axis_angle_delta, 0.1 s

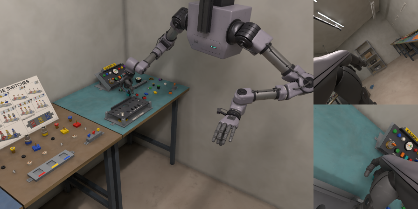R 248 -505 90, -10 25 -96, 7 -96 -26, 44, tips 15 3 124, 24 81 117, 5 43 75, -11 40 66, -27 38 59. L 378 374 227, 60 21 -77, -72 -26 -64, 96, tips 15 12 123, 26 -105 124, 5 -106 125, -16 -106 122, -40 -102 103. Base. Camera 1241 960 981, -57 -66 -49, -76 65 1

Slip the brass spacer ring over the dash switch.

right position: -1.9 -1.1 0.1; rotation: 0.44 0.43 -0.79 4.1; gripper: 3.6; thumb: 0.0 0.8 -1.0; index: 0.0 -0.2 -0.6; middle: 0.0 0.0 0.0; ring: 0.0 0.0 0.0; little: 0.0 0.0 -0.1
left position: 0.0 0.0 0.0; rotation: 0.57 -0.50 0.65 0.1
base: 0.0 0.0 0.0
